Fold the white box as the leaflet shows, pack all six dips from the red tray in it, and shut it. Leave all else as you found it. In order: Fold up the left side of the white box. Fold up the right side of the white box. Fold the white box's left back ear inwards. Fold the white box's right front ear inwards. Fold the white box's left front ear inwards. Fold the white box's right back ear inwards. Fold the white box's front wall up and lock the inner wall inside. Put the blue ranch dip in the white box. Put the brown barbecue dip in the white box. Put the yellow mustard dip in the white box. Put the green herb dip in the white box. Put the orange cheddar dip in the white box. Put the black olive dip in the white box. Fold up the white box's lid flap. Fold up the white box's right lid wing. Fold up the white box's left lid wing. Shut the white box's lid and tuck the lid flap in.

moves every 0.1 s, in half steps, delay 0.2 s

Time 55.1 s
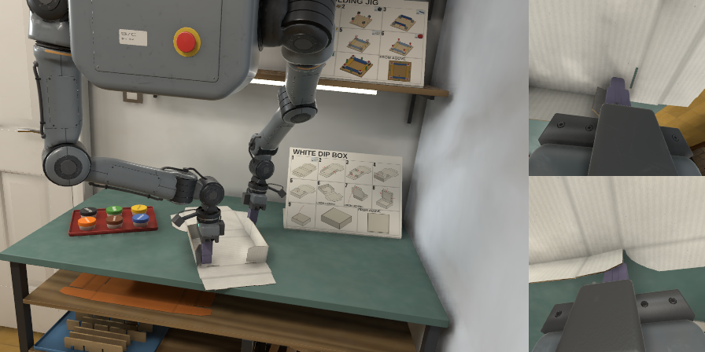C517 R500648572492599486470511595000e518530526 L471648513500600500529500404000e394567473

R474494469493500492500e510492506
R487500455497500490500
R494498451503500489500
R503498451510500490500
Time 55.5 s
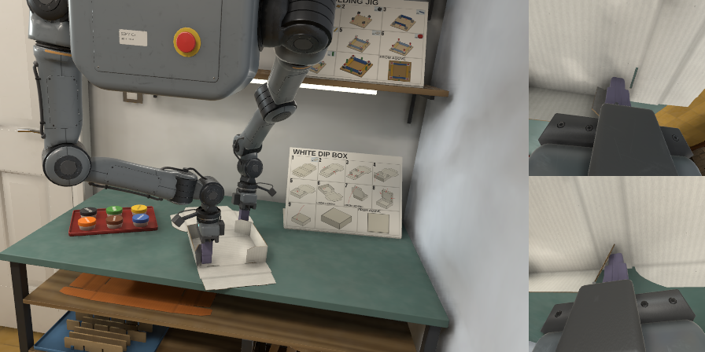C517 R494646566498598481470518594000e516530527 L471648513500600500529500404000e394567473

R507500450515500494500
R514502458518500499500
R518504470518500504500
R518506483515500506500
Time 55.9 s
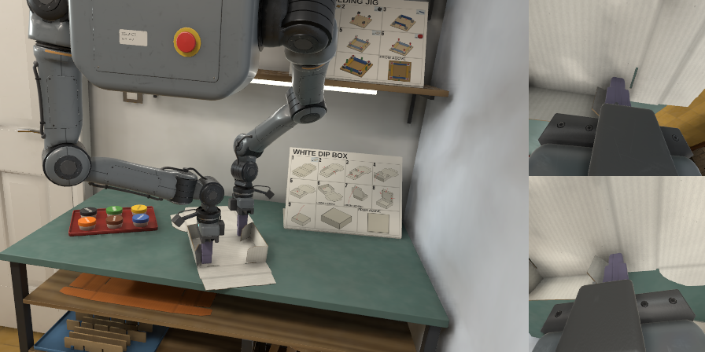C517 R495646556503600492471509595000e537529525 L471648513500600500529500404000e394567473

R517508493509500504500
R511512499505500502500
R504514500
R502510499
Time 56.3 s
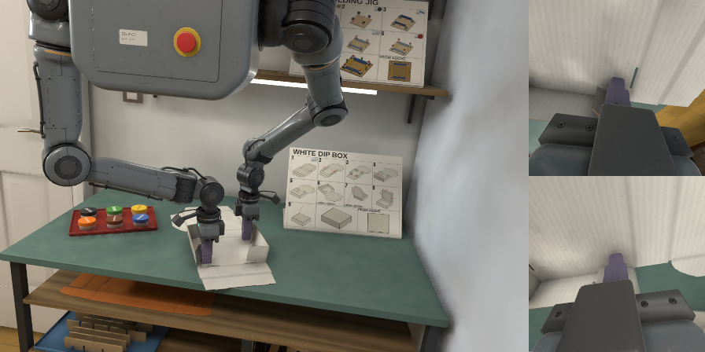C517 R499648554500600500471500596000e546530522 L471648513500600500529500404000e394567473

hold
hold
R484496509
R468486520
R460486547
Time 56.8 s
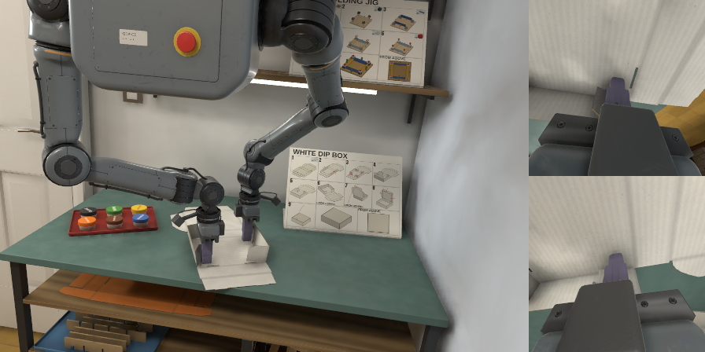C517 R498648554500600500471500596000e545530522 L471648513500600500529500404000e394567473

R470496566
R482512551
R492522523 L497508499
R498516505 L500502500
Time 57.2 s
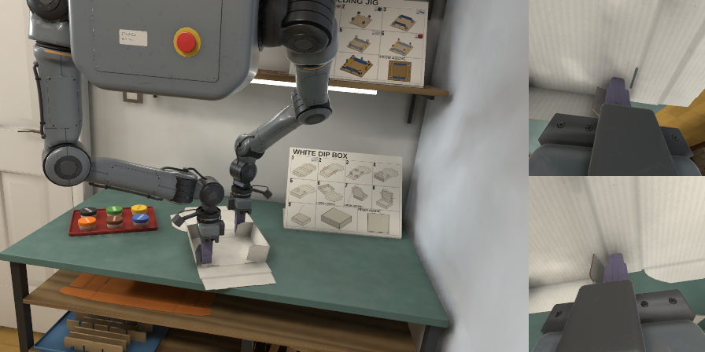C517 R491647565500600500471500596000e532530526 L471648513500600500529500404000e394567472

L504494498
L514488488
L521486475
L521486463
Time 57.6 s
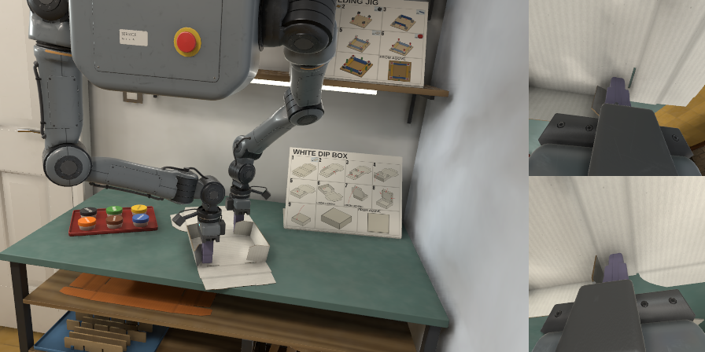C517 R491648566500600500471501596000e530531526 L473647512500600500529500404000e395567473

L516486459
L513478461
R500506500 L508468468
R500486500 L503458480
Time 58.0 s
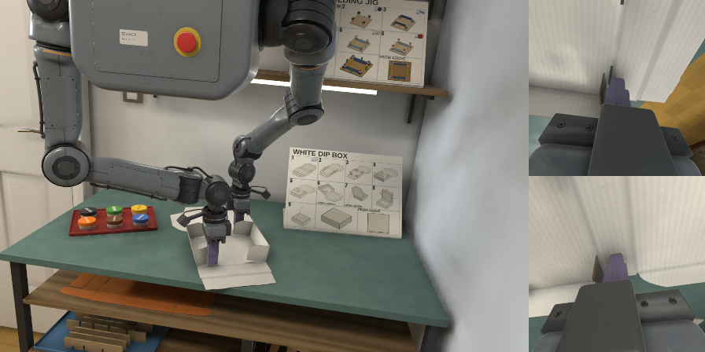C517 R491648566500600500471500596000e530531526 L477643504500600500529500404000e394567472

R500462500 L501452490
R501434502 L504452498
R501420502 L504460498
R500428500 L501470497
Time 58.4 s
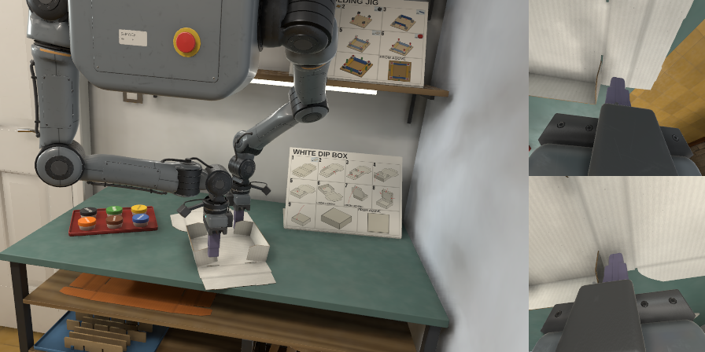C517 R491640566500600500471500596000e536527527 L477633501500600500529500404000e392567471

R499444498e525466512 L499478498
R500470500
L500498500
R501502497
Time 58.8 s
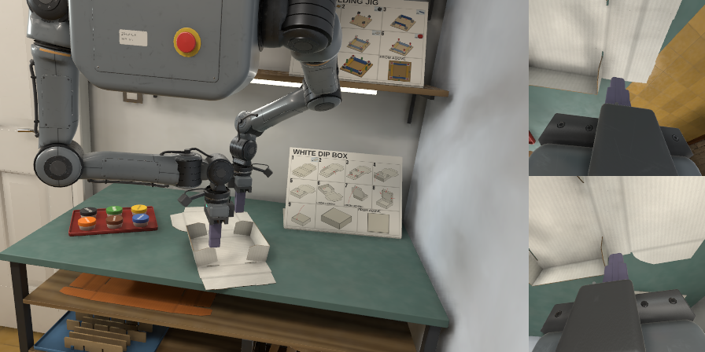C517 R491627566500600501471499596000e542520529 L477627500500600500529500404000e392567470

hold
hold
hold
R500496500 L500496500
R500482500e502484499 L500482500e502482499
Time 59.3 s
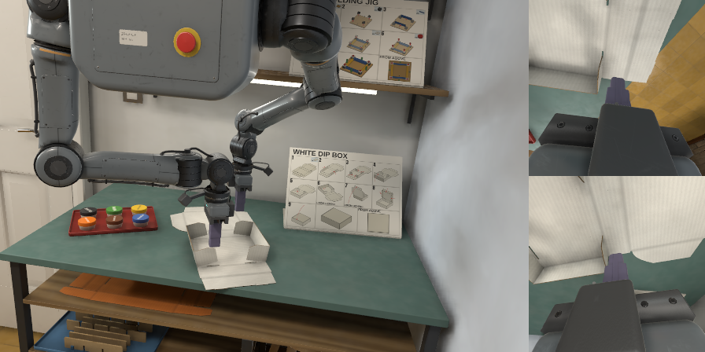C517 R491627566500600500471500596000e542520529 L478627500500600500529500404000e392567470

R500466500e500466500 L500466500e502464499
R498456501e500456500 L501456502e502456499
R498456501e500458500 L500458500e500458500
R500464500e500460500 L500464500e500460500
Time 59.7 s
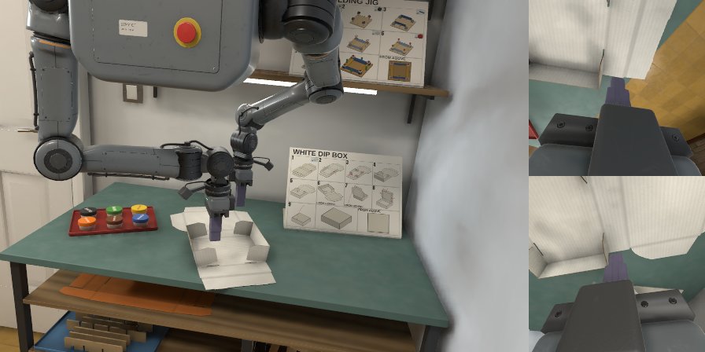C517 R491620566500600500471500596000e542513529 L478620501500600500529500404000e392561470

R500478500e497472499 L500478500e501470502
L500492500e501486502
Le500498500
hold
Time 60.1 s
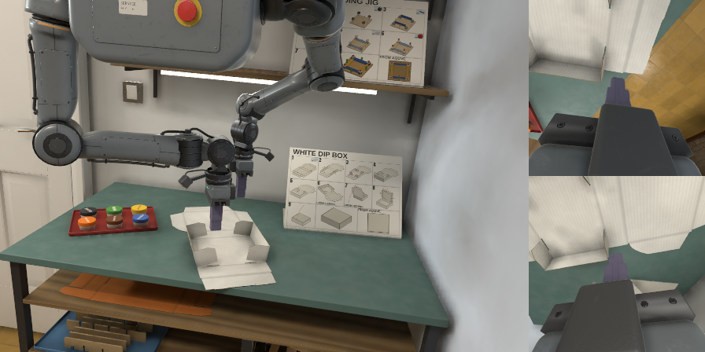C517 R491615566500600500471500596000e542507529 L478615501500600500529500404000e392554470

hold
hold
B500501497
B499502488
B499504474
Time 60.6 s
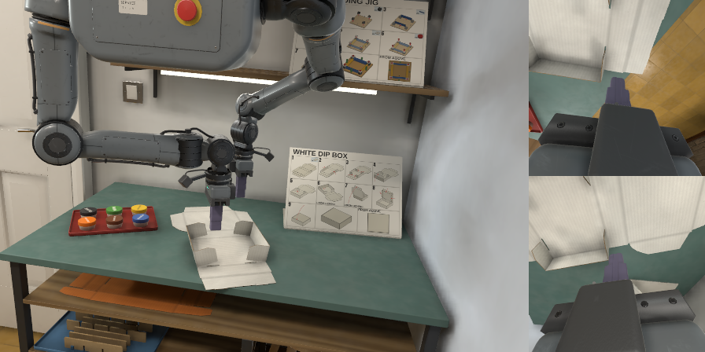C517 R491615566500600500471500596000e542508529 L478615500500600500529500404000e392554471

B499506460
B499508448
B498509439
B498510433
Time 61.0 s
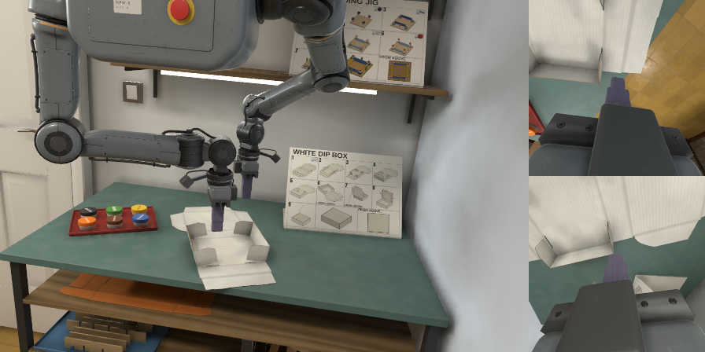C517 R499615562500600500480500598000e547507519 L480615498500600500520500402000e392554478

B498511430
R500500500 B498511430
B498510433
B498509439
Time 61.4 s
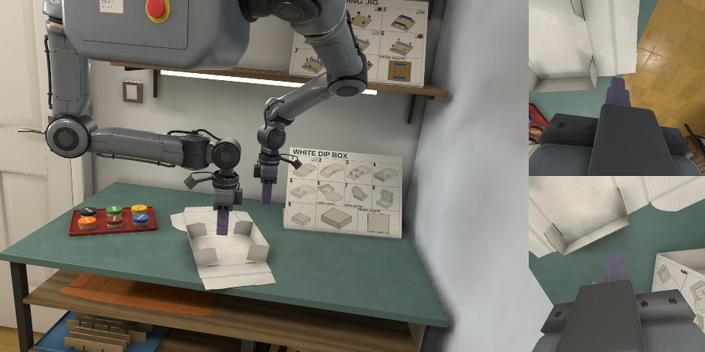C517 R516615551500600500501500600000e554507498 L484615493500600500499500400000e394554491

B499508447
B499507458
B499505472
B500502486
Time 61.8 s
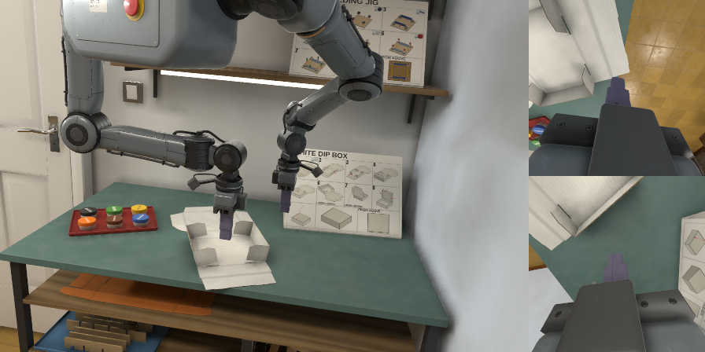C517 R529615538500600500521500598000e557508481 L486615487500600500480500402000e397554501

hold
hold
hold
hold
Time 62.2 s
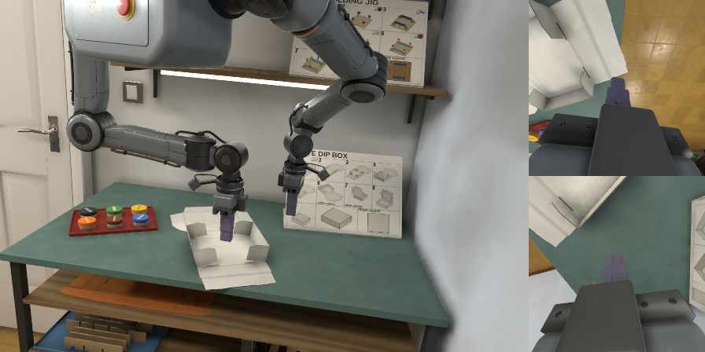C517 R531615536500600500523500597000e557508479 L487615486500600500477500403000e398554503

hold
R488506474500494500540 L485506524500514500540
R474510447500486500540 L474514547500526500540
R464516429500482500540 L464518555500532500540
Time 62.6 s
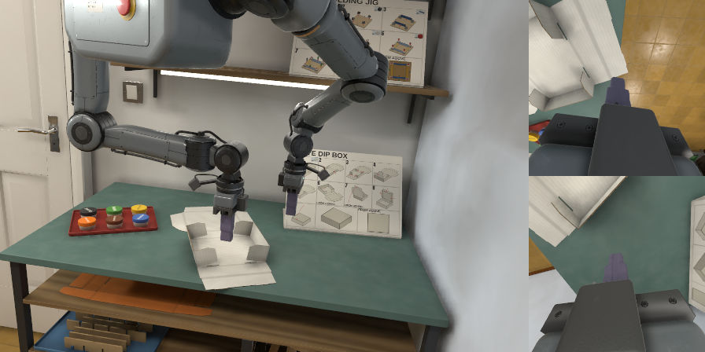C517 R531615536501600500522500597000e558508478 L486615487500600500476500403000e396554503

R463516422500480500540 L466518559500534500540
R464518417500480500540 L465520561500534500540
R462518416500480500531 L465518561500534500527
R459516417499480502500e513508471 L464518560500534500500
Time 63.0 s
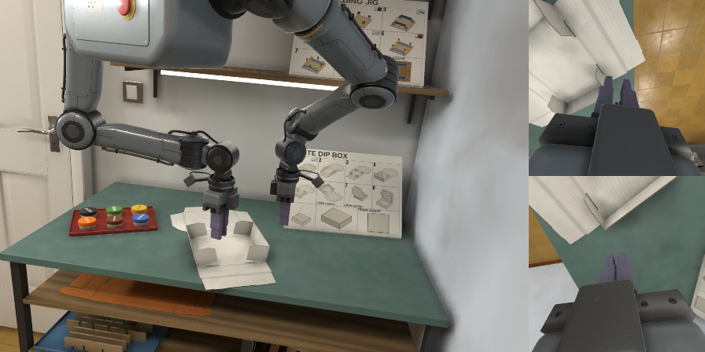C517 R523619519501600500508500600020e563511469 L479619500500600500453500412030e388553502

R459516417499480502500 L465518561500534500500
R463516419500480500500 L465518561500534500500
R461518418500478500500 L465518561500534500500
R461518418500478500500 L465518561502534501500
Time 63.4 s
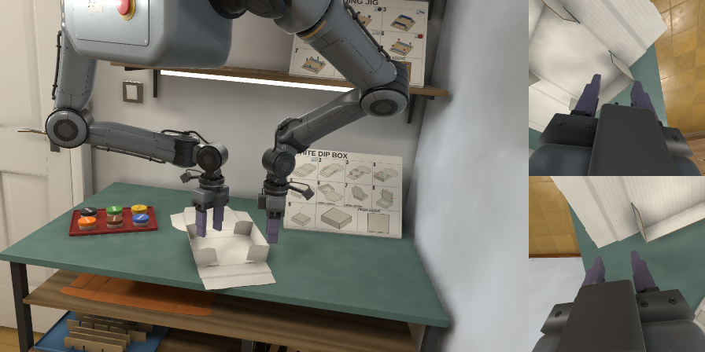C517 R514622501500600500492500600044e565513462 L471623513500600500431500428050e384552500

R463520419500480500500e501516479 L465518561502534501500
R464528424500482500500 L465518561500534500500
R469540435500484500500 L465518561500534500500
R480548460499490502500 L465518558500532500500
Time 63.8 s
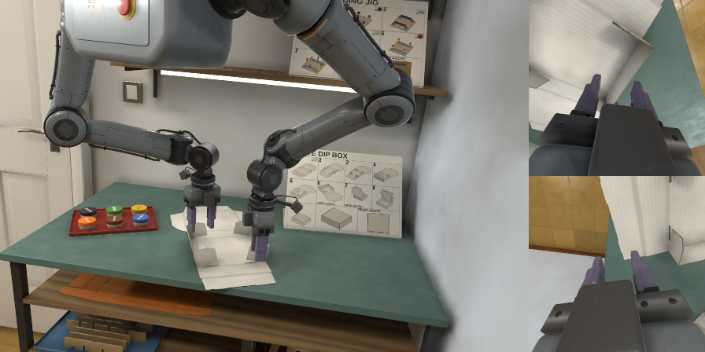C517 R506627483500600500476500597044e565517457 L463628527500600500414500449050e382552502

R494546487 L471516552500528500500
R500528500 L485508533500518500500
hold
hold
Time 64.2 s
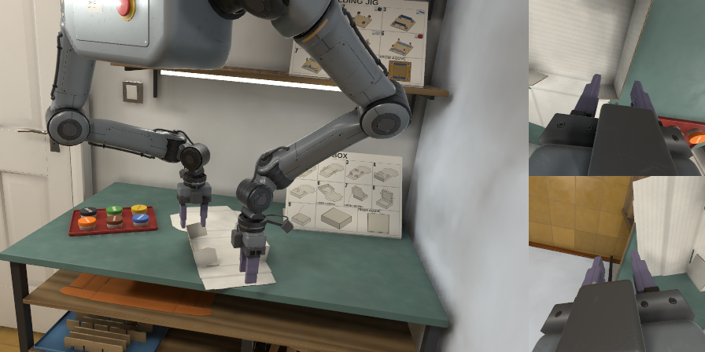C517 R502636475500600500470500596044e562522455 L456631539500600500405500470050e381552507

R503500499
hold
hold
R489506498 L490528497500500500494
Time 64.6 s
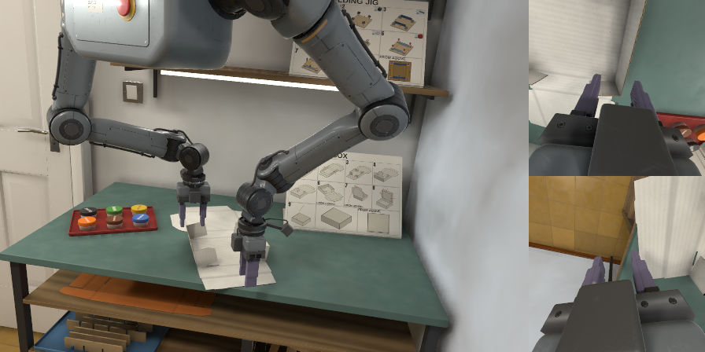C517 R502637475500600500471500596044e562522455 L456631539500600500404500471050e381552507

R480510498501500498500 L483556497
R482512499 L483564501
R496512500 L495560501501500498493
R504514500 L503544499
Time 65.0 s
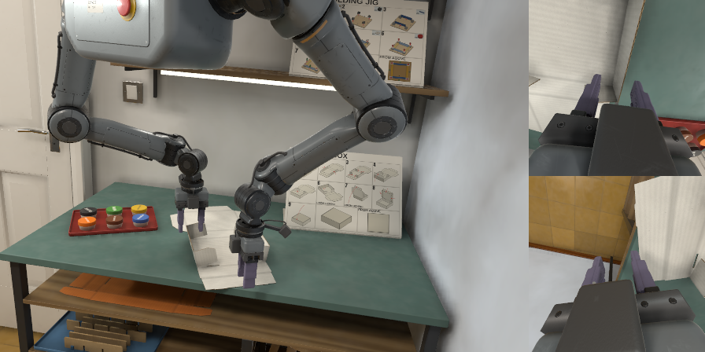C517 R499638475500600500471500596044e560524456 L454639539499600500404499471044e379550514

R502514501 L500524500500500500493
R497514501 L498510499
R499516502 L501504498500500500493
R499524502
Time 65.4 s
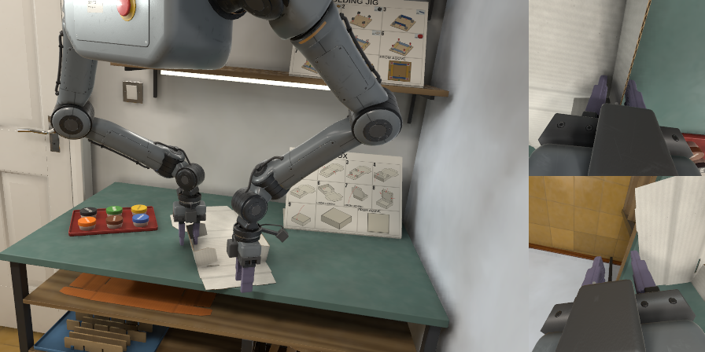C517 R499641475500600500471500596044e558526456 L453648539500600500404500471030e380550517

R499532502 L500500500500500500493
R499528502e485518491
R500518504e489514487 L500500500500500500494
R500508504e492508493 L500500500
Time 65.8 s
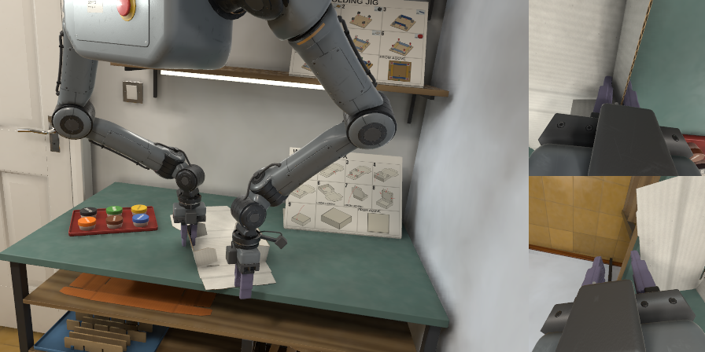C517 R499647475500600500471500596044e555529455 L454648539500600500404500471016e380550517

R498504508 L500502500500500500497
R497504512
R494504517500500500500 L497504501500500500497
R495502520
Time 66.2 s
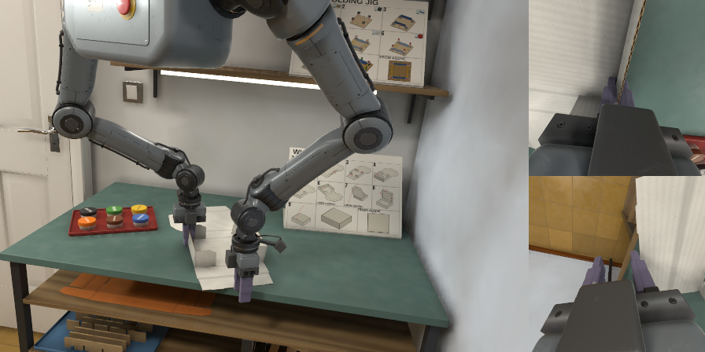C517 R499648476500600500470500596043e555529454 L454648538500600500404500471006e380550517

R494502522
R495498511 L500504500500500500504
R495494511
R494486510
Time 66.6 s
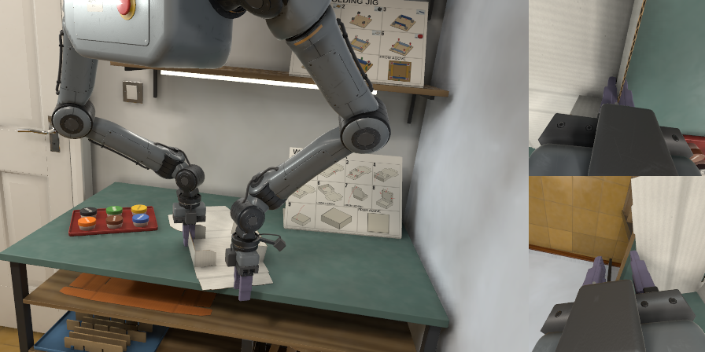C517 R499648477500600499470501595043e554530455 L454648539500600500404500471006e380550517

R495482509 L500504496
R494478510
R494476513
R492476516
